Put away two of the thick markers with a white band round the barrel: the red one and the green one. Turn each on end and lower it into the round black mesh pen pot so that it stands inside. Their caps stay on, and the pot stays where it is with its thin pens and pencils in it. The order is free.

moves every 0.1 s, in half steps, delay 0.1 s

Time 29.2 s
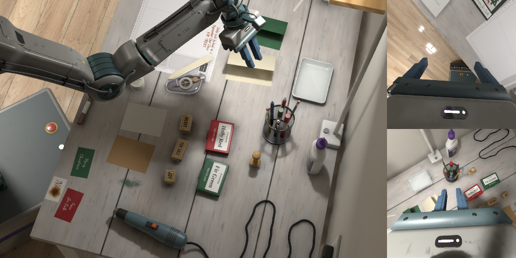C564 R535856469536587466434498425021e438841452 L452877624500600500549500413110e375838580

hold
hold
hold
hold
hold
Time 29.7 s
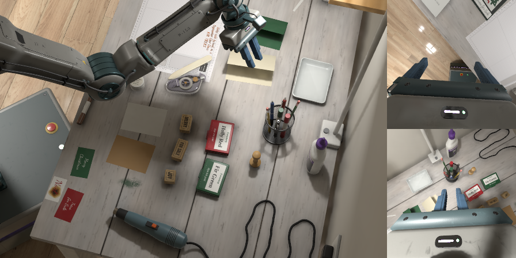C564 R535856469536587466434498425021e438841452 L452877624500600500549500413110e375838580

hold
hold
hold
hold
hold
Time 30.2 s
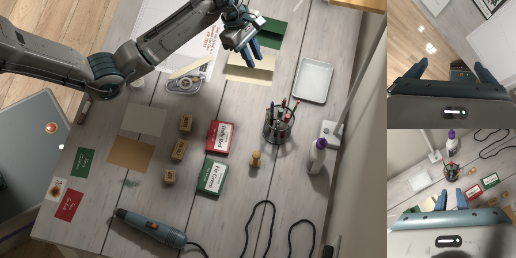C564 R535856469536587466434498425021e438841452 L453877624500600500549500413110e375838580

done
